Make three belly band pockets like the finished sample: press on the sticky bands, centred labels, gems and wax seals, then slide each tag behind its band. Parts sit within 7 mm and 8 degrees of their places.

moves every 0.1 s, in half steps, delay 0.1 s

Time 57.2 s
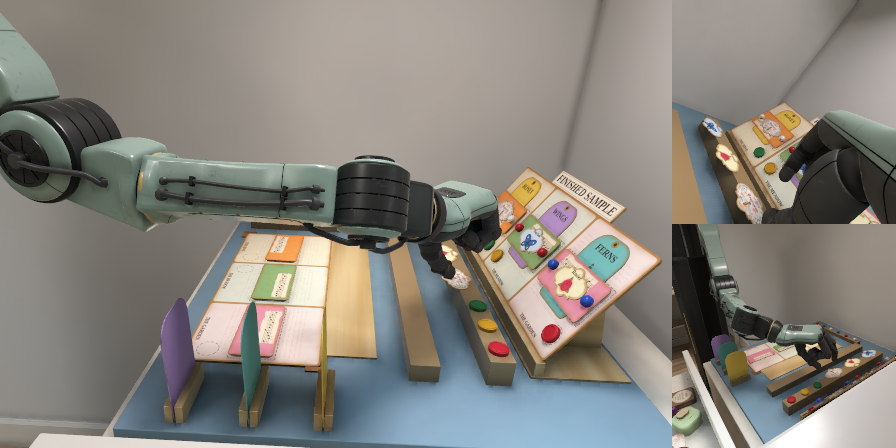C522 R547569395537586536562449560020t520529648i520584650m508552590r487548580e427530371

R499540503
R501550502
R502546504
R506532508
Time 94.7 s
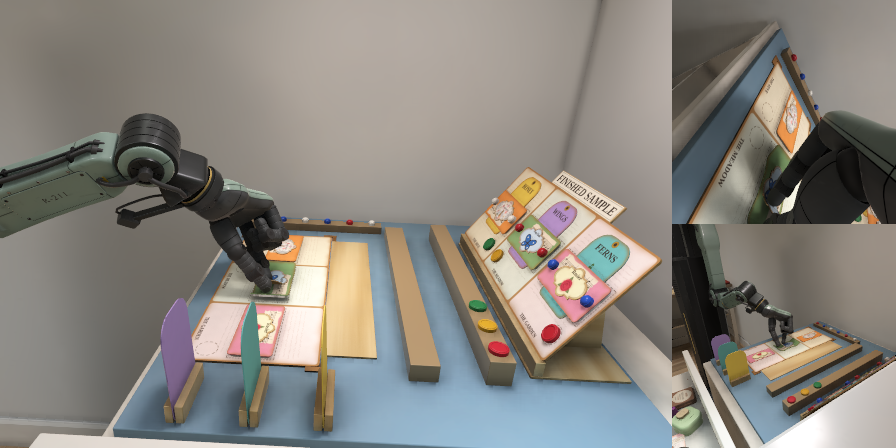C522 R478585409551585485525502597011t515520650i525548645m508553577r486551568e362554385

Rt500492500
Rt500492500
Rt501492499
Rt501492499
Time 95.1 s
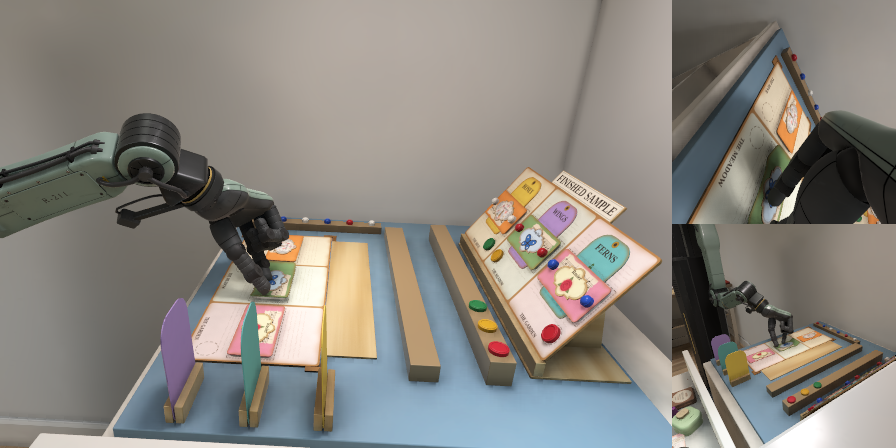C522 R478585409551585485525502597021t514511650i525548645m508553577r486551568e362554385

Rt500493499
Rt499495499i500502501
hold
R500502500t505525500i496526506m500499513r500497512
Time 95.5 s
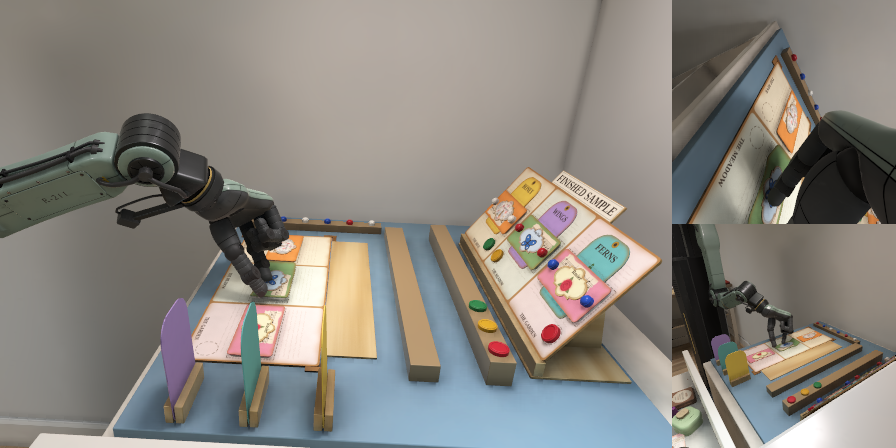C522 R478584409551585485525502597029t514503649i525549646m508553577r486551568e362554385

R500498500i493546502
R501494502i493547500m500499509
R502494508i496534495m499501502
R501490513i499503499
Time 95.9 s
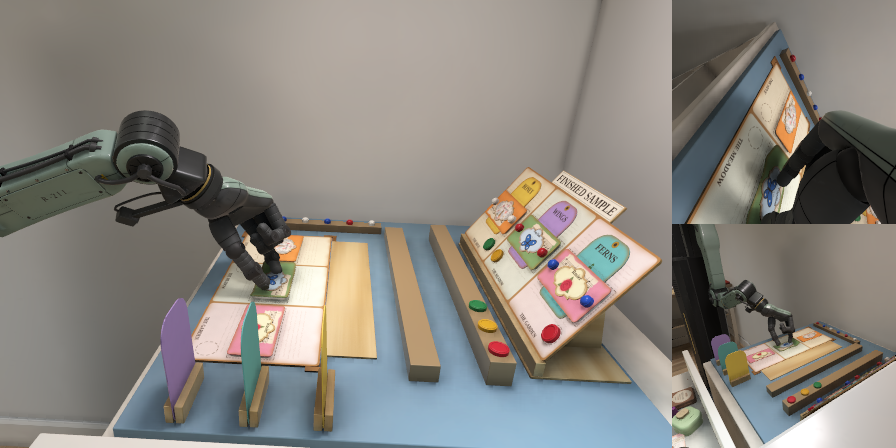C522 R478584409551585485525502597024t519526649i519586650m508552589r486548579e362554385

R500488513497500499500i501490502
R498490514494500501500i501487503
R499492518491500500500
R500496520491500500500
